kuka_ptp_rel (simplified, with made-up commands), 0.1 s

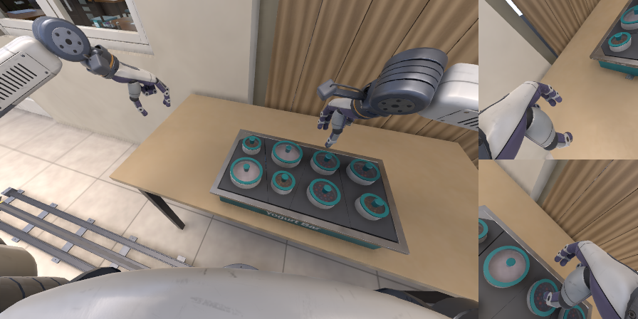R joints 115 62 -101 128 71 -80 73, 486 -225 218, 0 0 -100, 100 -7 0, 60, tips 15 9 125, 24 84 125, 6 84 126, -10 40 66, -22 39 59. L joints 92 67 -74 99 98 -70 -6, 559 301 238, 0 0 -100, -77 64 0, 60, tips 15 -9 124, 24 -84 126, 6 -85 125, -10 -40 66, -21 -39 59. Torso joints 606. Base. Camera 126 4 532, 62 4 -78, 6 -100 0

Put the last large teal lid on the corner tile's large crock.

R: PTP_REL {A1 0.05, A2 3.94, A3 0.78, A4 -0.98, A5 1.44, A6 0.90, A7 -5.92}
R: GRIP(59.2)
L: GRIP(59.9)
